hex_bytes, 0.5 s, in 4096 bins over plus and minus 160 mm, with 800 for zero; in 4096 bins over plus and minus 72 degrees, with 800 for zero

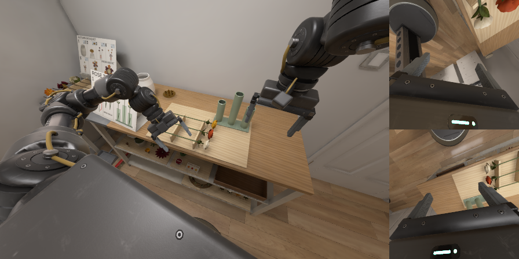R 219 280 265, 0 100 0, -88 0 47, 110. L -73 445 325, 54 79 -30, 83 -43 37, 110. Camera 648, 0 75 66, 100 0 0

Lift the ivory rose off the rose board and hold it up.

8008008008008008000007FA959A2E90C865D16000
